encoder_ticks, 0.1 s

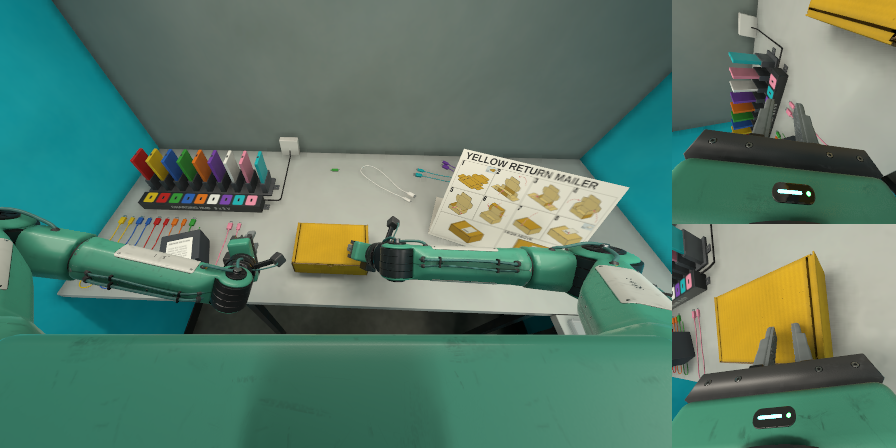R joints 49 41 -91 122 12 -61 103, 478 -57 94, 56 36 -75, 2 -91 -42, 22. L joints 69 51 -121 134 -12 -91 25, 472 234 153, 85 12 -51, -51 -7 -86, 28. Torso joints 772. Base. Head 0 55. Camera 126 1 732, 57 0 -82, 0 -100 0
2601,2511,1014,3441,2181,1357,3218,22,2829,2627,673,3575,1909,1017,2328,28,772,0,0,2048,2049,2675

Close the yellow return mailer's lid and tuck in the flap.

2594,2509,1012,3429,2172,1367,3219,22,2794,2722,644,3611,1816,1034,2340,28,772,0,0,2048,2049,2675
